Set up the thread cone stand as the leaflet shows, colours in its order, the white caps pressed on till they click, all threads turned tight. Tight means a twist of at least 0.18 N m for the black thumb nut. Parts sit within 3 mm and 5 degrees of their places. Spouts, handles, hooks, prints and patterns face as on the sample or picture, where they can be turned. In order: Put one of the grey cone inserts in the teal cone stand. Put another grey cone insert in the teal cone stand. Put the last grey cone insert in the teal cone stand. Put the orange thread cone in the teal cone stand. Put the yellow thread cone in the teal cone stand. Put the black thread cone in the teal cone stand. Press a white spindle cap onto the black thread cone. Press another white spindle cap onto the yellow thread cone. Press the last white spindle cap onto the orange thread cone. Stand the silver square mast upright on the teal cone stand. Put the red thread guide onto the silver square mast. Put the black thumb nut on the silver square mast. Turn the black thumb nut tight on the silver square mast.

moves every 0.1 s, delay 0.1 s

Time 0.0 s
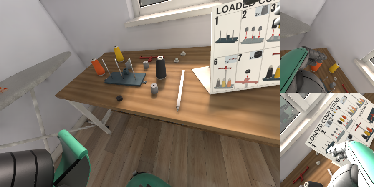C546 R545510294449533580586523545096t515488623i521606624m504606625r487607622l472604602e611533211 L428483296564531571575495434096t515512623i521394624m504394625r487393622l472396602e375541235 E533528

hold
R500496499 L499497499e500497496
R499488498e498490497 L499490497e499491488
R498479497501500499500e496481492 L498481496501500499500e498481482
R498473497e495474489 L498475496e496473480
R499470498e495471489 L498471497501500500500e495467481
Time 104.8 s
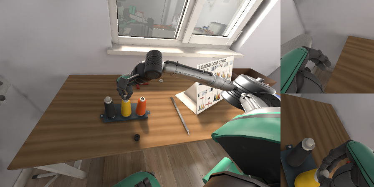C544 R490580324500600500425500566010t516532624i524555624m506559626r490542556l478542551e592546306 L400554298530587538578501437058t515490625i524417626m506417626r490460566l478460559e380532184 E472534

R500505500
R500505500
R500505500
R501507500t500511497
R501509500t500512496i499497499m500493497
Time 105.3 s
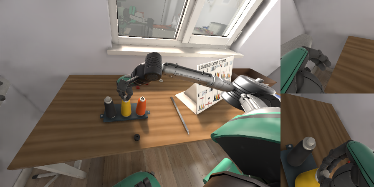C544 R489581325499600500425499566010t516532624i524555624m506558625r490542556l478542551e593547306 L400554298530587538578501437058t515490625i524417626m506417626r490460566l478460559e380532184 E472534

R500511500t500513496
R500513500
R500515500t501514496i499496499
R500517500
R501519501t501511497i499497499m499494498
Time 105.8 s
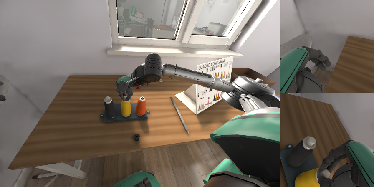C544 R489582325499600501425499566010t515532624i523555624m506558625r490542556l478542551e592547307 L400554298530587538578501437058t515490625i524417626m506417626r490460566l478460559e380532184 E472534

R501522501t500507498i500499500m500497499r500500501l501499501
R501523500
R500501503499500500500t501510498m500497499r500500502l501499502 L500501503
Rt501512497i500499500m500496499l500500501
Rt501512497i499497499
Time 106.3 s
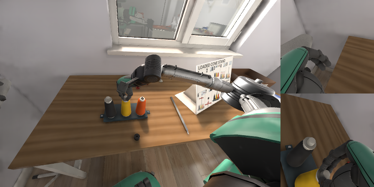C544 R489582325499600501425499566010t515531624i523554624m506558624r490542557l479541552e592547307 L400554298530587538578501437058t515490625i524417626m506417626r490460566l478460559e380532185 E472534

Rt500514496r500500499l500500499
Rt500515496i499497499m499495498
Rr499501498l500501499
Rt500510498i500498499m500497499r500500499
Rt500502500i500499500m501499500r500500501l500500501 L499501501
R499502501t500499500i500501500m501501500l500499501
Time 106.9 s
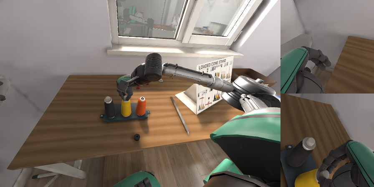C544 R489582325499600501425498566010t515531624i523554624m506557625r490543557l478542552e593547306 L400554298530587538578501437058t515490625i524417626m506417626r490460566l478460559e380532184 E472534

Rt500498500i500502500m500502500
R500501501i500503500m500503500
Rt500498500i500503500m500503500
R500499501t500494500i500510501m500509501r500499502l501500501
R501494501500502500500t499491500i500512501m500510501r500500503l500500503
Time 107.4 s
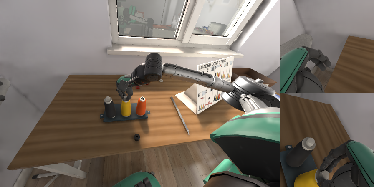C544 R489582325498600501425498566017t516527624i523557624m507560625r490542558l478541553e593547306 L400554298530587538578501437058t515490625i524417626m506417626r490460566l478460559e380532184 E472534

R503487505500504500500t499492500i500510501r500501504l501499505
R509483512500507500500t499498500i500506500m500504500r500501503
R516484522500511500500t500503500r500500502l501499503
R523492533500514500500r500500502
R528501541500516500500r500499501l500500501
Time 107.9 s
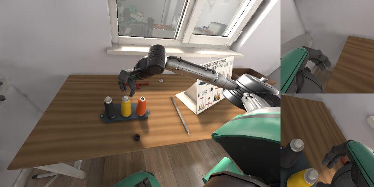C544 R494575331499600501433498575034t515522624i523570625m507570625r490543563l479539558e595544305 L400554298530587538578501437058t515490625i524417626m506417626r490460566l478460559e380532184 E472534

R531507545500516500500r500499501l500500501
R532510547500516500500
R532512547500517500500r500499501
R531513546500518500500
R532513546500518499500r500499501e500498500
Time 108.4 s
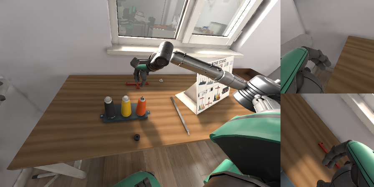C544 R510580355499600501458499591032t515523624i523570625m507570625r490541565l479539559e599543301 L400554298530587538578501437058t515490625i524417626m506417626r490460566l478460559e380532184 E472534

R532513545500518499500r500499501
R532513546501518500500
R532515545501519500500
R533515545500519500500
R532515544500518500500
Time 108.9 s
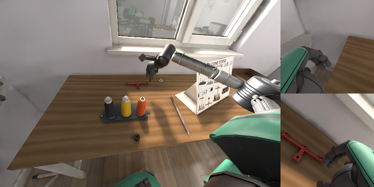C544 R526587378500600501490499599032t515523624i523570625m507570625r490540566l479539559e597545303 L400555298530587538578501437058t515490625i524417626m506417626r490460566l478460559e380532184 E472534

R533515543500517500500
R534515543501517500500
R534516542501516500500
R533517541501516500500
R531519539500515499500e476505513
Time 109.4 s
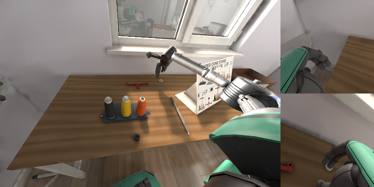C544 R544595400499600500519500598032t515523624i523570625m507570625r490540566l479539559e589549308 L400555298530587538578501437058t515490625i524417626m506417626r490460566l478460559e380532184 E472534

R527521534500514499500e475504512
R521521526501512500500
R514521517501509500500
R507517510501506500500
R502512504
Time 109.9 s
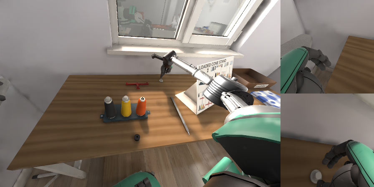C544 R556606414500600500540500592032t515523624i523570625m507570625r490540566l479539559e578552313 L400554298530587538578501437058t515490625i524417626m506417626r490460566l478460559e380532184 E472534

R500506501
R500502500500501499500
hold
R499499500500500500500
R499501499t500496500i501504500m500505500
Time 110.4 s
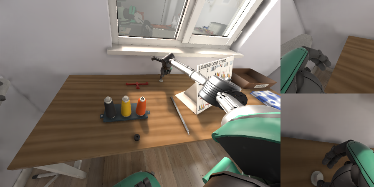C544 R556608415500600500542500591032t515523624i523570625m507570625r490540566l479539559e577552313 L400554298530587538578501437058t515490625i524417626m506417626r490460566l478460559e380532184 E472534

R499505497t500494500i501506500m500506500
R499508496
R499509497i500503500
R499509499
R500510500
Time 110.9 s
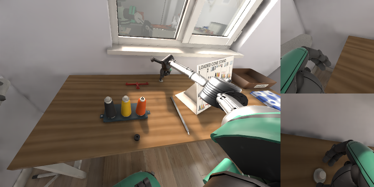C544 R556611414500600500542500591044t515518624i524576625m507576625r490540566l479539559e577554312 L400554298530587538578501437058t515490625i524417626m506417626r490460566l478460559e380532184 E472534

R500510500
R500509500
R500508500
hold
hold
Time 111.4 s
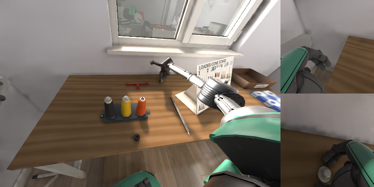C544 R556616414500600500542500591044t515517624i524576625m507576625r490540566l479539559e576555312 L400554298530587538578501437058t515490625i524417626m506417626r490460566l478460559e380532184 E472534

hold
R501498499t500501500i500499500m500499500
R501495498t500507500i500494500m500493500
R501494499t500512500i500489500m500488500
Rt500512500i500489500m500488500
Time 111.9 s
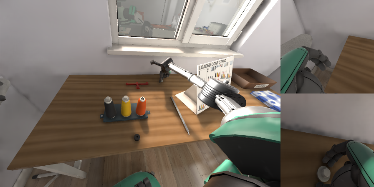C544 R556615413500600500542500591032t515523624i524571625m507570625r490540566l479539559e577555312 L400555298530587538578501437058t515490625i524417626m506417626r490460566l478460559e380532184 E472534

Rt500510500i500489500m500488500
Rt500510500i500490500m500495500
Rt500503500i500495500m500494500
Rt500499500i500497500m500498500
Rt500504498i499499499m499495498
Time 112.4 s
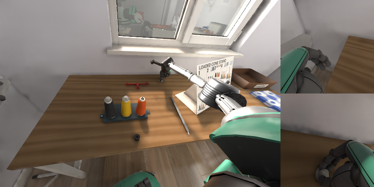C544 R556614414500600500542500591013t516531625i524559625m507560626r490540566l479539559e577555312 L400554298530587538578501437058t515490625i524417626m506417626r490460566l478460559e380532184 E472534

Rt500511497i499497499m499494497r500500497l500500498
Rt501515495i499496498m499493496l501500497
Rr500500497
Rt500513496i499495498m500492497r500500497l501501498
R500499500t499508498i499496499m500493498r500500497l500500498
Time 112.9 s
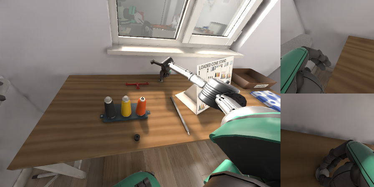C544 R556614414500600500541500591010t516534624i524558625m506560625r490540562l479540556e577555312 L400555298530587538578501437058t515490625i524417626m506417626r490460566l478460559e380532184 E472534

R499494499500498500500r500500497l500500498
R498488498500496500500i499497499r500500497l500500498
R495479494500493500500l500501498
R490474490500489500500
R484471483500485500500r499501498l500501498
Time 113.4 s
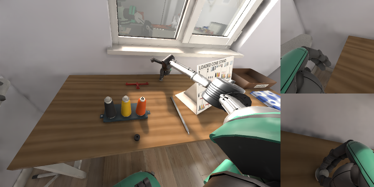C544 R554607411500600500532500595010t516533624i523557625m506559626r491540558l479541553e582552311 L400555298530587538578501437058t515490625i524417626m506417626r490460566l478460559e380532184 E472534

R478472478500483500500
R474474474500482500500t499512497i500496499m500493497e521488491
R471477472500481500500t499513496m500492496r500502499l500501499
R470478471500481500500
R470479470500481500500
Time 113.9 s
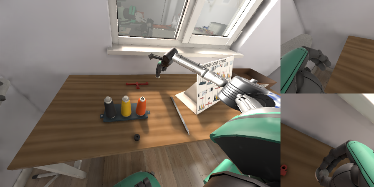C544 R540594398500600501501499600010t516534624i524557625m506559626r490542556l478542551e592547306 L400555298530587538578501437058t515490625i524417626m506417626r490460566l478460559e380532184 E472534

R470480469499481500500
R470480467499481500500m499491496
R472481466499481500500
R475483465500481500500
R480484464500481501500
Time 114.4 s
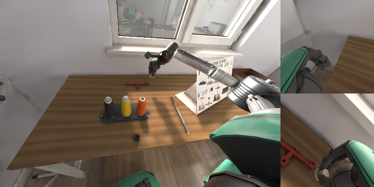C544 R527585383501600501471500596010t516534624i524557625m506559626r490542556l478542551e596545303 L400554298530587538578501437058t515490625i524417626m506417626r490460566l478460559e380532184 E472534

R483485463499481501500
R487487463499481500500
R490488463499481500500
R492489462500481500500
R494490461500481500500
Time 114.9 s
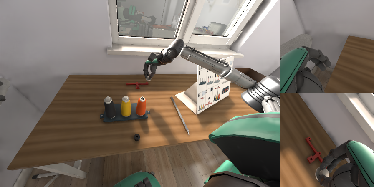C544 R519578362500600501438499579009t516534624i524557625m506559626r490542556l478542551e604540297 L400554298530587538578501437058t515490625i524417626m506417626r490460566l478460559e380532184 E472534

R494490461499482500500
R494491462499482500500
R494493463499482500500
R494496464499483500500
R494499469499485500500
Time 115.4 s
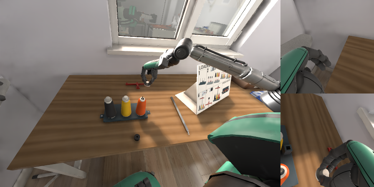C544 R516574343501600501417500555009t516534624i524557625m506559626r490542556l478542551e610535290 L400554298530587538578501437058t515490625i524417626m506417626r490460566l478460559e380532184 E472534

R494501475500488500500
R495503482500492501500
R496504489499496500500t498508497i499497499m500493497
R498503494499498500500
hold
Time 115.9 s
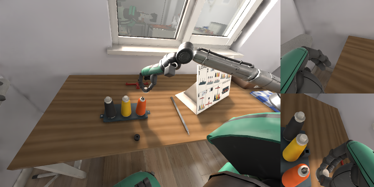C544 R514575334500600501410500544010t515533624i524557625m506559626r490542556l478542551e611534288 L400554298530587538578501437058t515490625i524417626m506417626r490460566l478460559e380532184 E472534

Ri499498499
hold
hold
R498500497
R496501493
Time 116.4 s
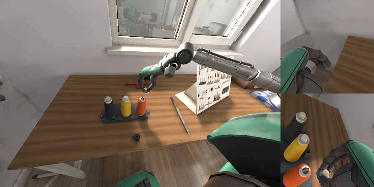C544 R513575334500600500410500544010t514533624i523557624m506559626r490542556l478542551e611534288 L400554298530587538578501437058t515490625i524417626m506417626r490460566l478460559e380532184 E472534

R494503487
R493504485
R494503486
R495502490
R497502494
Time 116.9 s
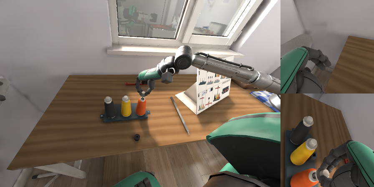C544 R510577328500600501410500544010t514533624i523557624m506559626r490542556l478542551e611534288 L400554298530587538578501437058t515490625i524417626m506417626r490460566l478460559e380532184 E472534

R499503498
R500504500
R500505500
R500505500
R500505500
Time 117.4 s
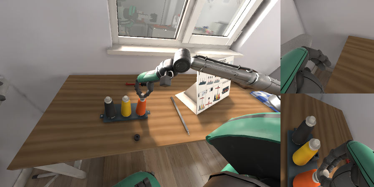C544 R510579327500600500410500544010t514533624i523557624m506559626r490542556l478542551e611535288 L400554298530587538578501437058t515490625i524417626m506417626r490460566l478460559e380532184 E472534

hold
hold
hold
R500502500
R500504500
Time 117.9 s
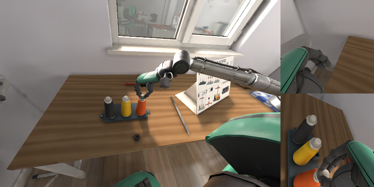C544 R510580327500600500410500544010t514533624i523557624m506559626r490542556l478542551e611535288 L400554298530587538578501437058t515490625i524417626m506417626r490460566l478460559e380532184 E472534

R500505500
R500505501
R500506501t500511497
R500508501t500513497i500497500m500492497
R500510501t501514496i500497499
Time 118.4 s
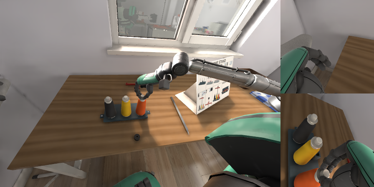C544 R510581328500600501410499544010t514532624i523556624m506559625r490542556l478542551e611535289 L400554298530587538578501437058t515490625i524417626m506417626r490460566l478460559e380532184 E472534

R500512501
R500514501t502515495i499497498
R500515501i499497499
R500517501
R500520501
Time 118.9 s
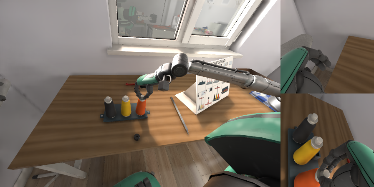C544 R510582328500600502410499544010t514532624i523555624m506558624r490542556l478542551e611535290 L400555298530587538578501437058t515490625i524417626m506417626r490460566l478460559e380532185 E472534

R501522501
R500502503499500500500
R500501502
R499502502
L500499500
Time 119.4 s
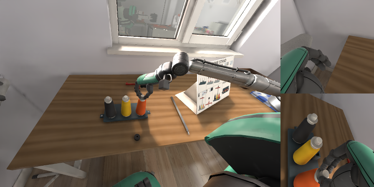C544 R510581327500600501410500544010t516532624i523555624m506557625r490542556l478542551e611535288 L400554298530587538578501437058t515490625i524417626m506417626r490460566l478460559e380532183 E472534

hold
hold
R500502501499500500500t500511497i500498499m500496498
Rt500503500i500499500m500499500
Rt500499500i500501500m500501500
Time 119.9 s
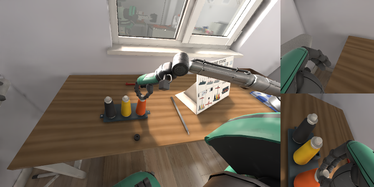C544 R510581327500600501410500544011t515532624i523556624m506558625r490542556l478542551e611535288 L400555298530587538578501437058t515490625i524417626m506417626r490460566l478460559e380532184 E472534

R500501500t500499500i500501500m500501500
Rt500498500i500502500m500502500
Rt500498500i500503500m500503500
R501495500500499500500t500494500i500509500m500509500r500499502l500499501
R504488500500498500500t500493500i500510501m500512500r500499504l501498503
R511482499500496500500t500496500i500508501m500509500l501498506
R519481498499494500500t500499500i500504501m500503500r500499506l500499504
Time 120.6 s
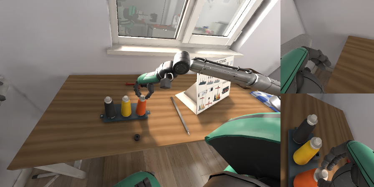C544 R511579327500600501409500542029t515524624i523566625m506569625r490541559l478540553e612533286 L400555298530587538578501437058t515490625i524417626m506417626r490460566l478460559e380532184 E472534

R532487496498493501500i500502500
R543496495498492501500m500499500r500499505l500500502
R550505493498491501500r500500502
R551512492498491500500r500500502
R550519490499492500500l500500501e509487459
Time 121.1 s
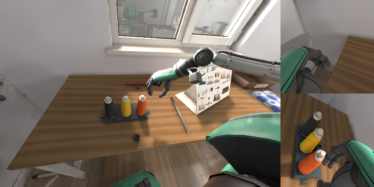C544 R530576324498600498404499529031t515524624i523569625m506570625r490540565l478540558e620520266 L400555298530587538578501437058t515490625i524417626m506417626r490460566l478460559e380532184 E472534

R548525489499492501500l500500501
R547528488500492501500
R546531487500491500500l501500501
R544531486501489499500
R543530487501487498500l501499501
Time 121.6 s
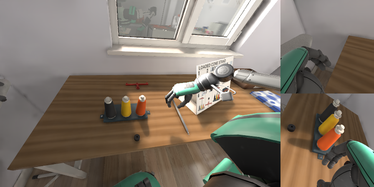C544 R554589318497600497401498515031t515524624i523569625m506570625r490540566l479540559e622518251 L400555298530587538578501437058t515490625i524417626m506417626r490460566l478460559e380532184 E472534

R539530488501485498500
R534530490501486498500
R525529492501488498500
R516526495501491498500
R508520497500494499500
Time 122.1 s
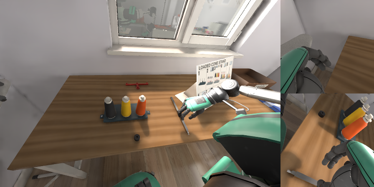C544 R571603313499600499400499494031t515524624i523569625m506570625r490540566l479539560e622520249 L400555298530587538578501437058t515490625i524417626m506417626r490460566l478460559e380532184 E472534

R503514499
R501507500
hold
hold
hold
R499502498501500500500
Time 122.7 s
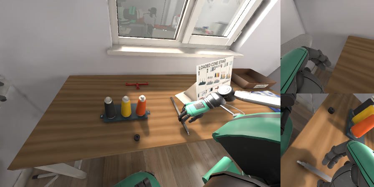C544 R573609312500600498401500489031t515524624i523569625m506570625r490540566l479539560e623521252 L400555298530587538578501437058t515490625i524417626m506417626r490460566l478460559e380532184 E472534

R499505495501501500500
R499506493501502500500
R499506493501502500500
R499508495501501500500
R499510498
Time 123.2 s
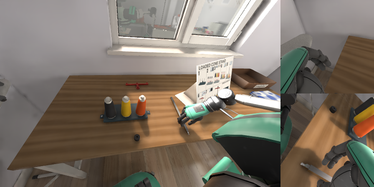C544 R572613310500600500400500491031t515524624i523569625m506570625r490540566l479539560e623521251 L400555298530587538578501437058t515490625i524417626m506417626r490460566l478460559e380532184 E472534

R500511500
R500511500
hold
hold
Rt500506499i500498500m500497499r500500499l500500499
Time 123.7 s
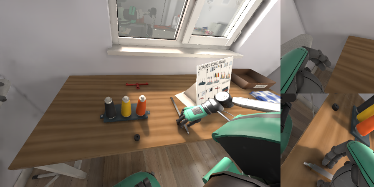C544 R572615310501600501400501491031t515523624i523569625m506570625r490540566l479539560e623522253 L400555298530587538578501437058t515490625i524417626m506417626r490460566l478460559e380532184 E472534

Rt501512498i500496500m500495499r500500497l500500497
Rt501516496i500494499m500493498l501500497
R502502499t501515496i500493498m500494498r500500497
R504499499t501510498i500493499m500495499r500500497l501501497 L501499501
Ri499494499m500496499r500500497 L505500503500502500500
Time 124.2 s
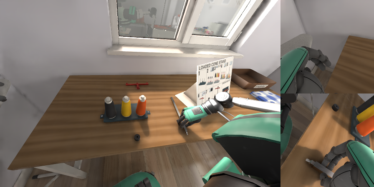C544 R573616309500600500400500491009t516539621i523563624m506563623r490540562l480539556e623521252 L400555298530587538578501437058t515490625i524417626m506417626r490460566l478460559e380532184 E472534

Rt500505499m500495499r500500497l500500498 L510502507499504501500
Rt500507498i499495499m500494499r500500497l500500498 L516505513498507502500
Rt501508497l500500498 L523508519497510502500
Ri500495499r500501497 L531510525497514503500
Rt501509497i500495499m499494498l500501499 L537511529497516503500
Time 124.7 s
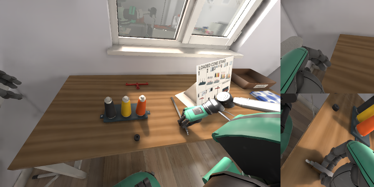C544 R573615309500600500400500491008t516538622i523561624m507561624r491540558l479540553e623521252 L410558306533590530567500426058t515490625i524417626m506417626r490460566l478460559e379533195 E472534

Rl500501499 L541512531497517504500
Rt501510497i499494499r499501499 L542513532497517504500e505502547
Rm500494498l500501499 L542513532497518505500e508500546
R500499500 L542512532498518505500e512500547
R499495501498501500500t501511496r500502499 L542512532498518505500e515502546
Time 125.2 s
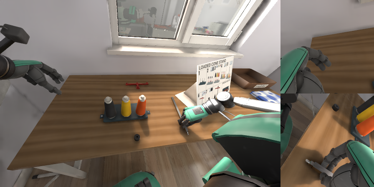C544 R573615309500600500400500491008t516538622i523561625m506561624r490541557l478541551e623521251 L429564320533593516544500410058t515490625i524417626m506417626r490460566l478460559e381534214 E472534

R498489501494501500500i500494498m500493497 L542513532499517504500e518503545
R496481502490502499500 L542512532499517504500e521502543
R494474503486503499500 L541513531499517505500e524502542
R491469505484505499500 L538514528500516505500e525503538
R489468507482506500500 L533516524500515504500
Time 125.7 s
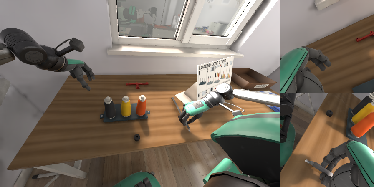C544 R570604310501598482400500496008t516538622i524561625m507561624r490543556l478541551e622520255 L452572337527596503512499401058t515490625i524417626m506417626r490460566l478460559e393534241 E472534

R488469508481507500500 L525518517500512503500
R488470509481507501500 L517519510500509502500
R488471511482508501500 L510516505501505502500
R489471512483508501500 L505511502501503501500
R490473513483508502500 L502506500
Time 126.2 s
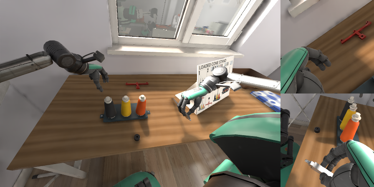C544 R565590314496589454400500508008t516538622i524561625m507561624r490543556l478541551e621523263 L461579342523597499497500400058t515490625i524417626m506417626r490460566l478460559e399538247 E472534

R491475514483509503500
R492477516483509503500
R494478517483509503500
R496480517483509504500
R498482517484510505500
